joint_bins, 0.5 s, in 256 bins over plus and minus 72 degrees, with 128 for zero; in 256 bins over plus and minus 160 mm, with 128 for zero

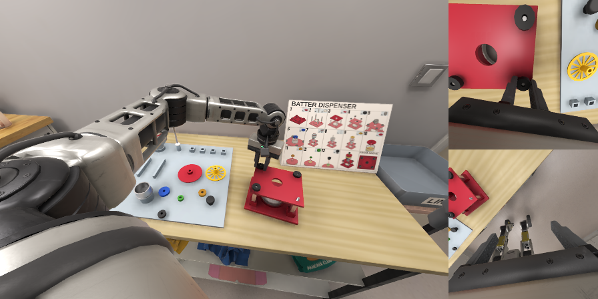R joints 117 48 -93 115 -67 97 -112, 365 -172 330, 0 0 -100, 0 -100 0, 110. L joints 85 37 -97 81 -92 80 -127, 514 200 117, 0 0 -100, -14 99 0, 25. Torso joints 464. Base. Head 39 39. Camera 107 54 528, 60 49 -63, 63 -78 0

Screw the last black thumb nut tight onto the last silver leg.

128 128 128 128 128 128 128 255 128 128 128 128 128 128 131 89 128 128 128 128 128 128
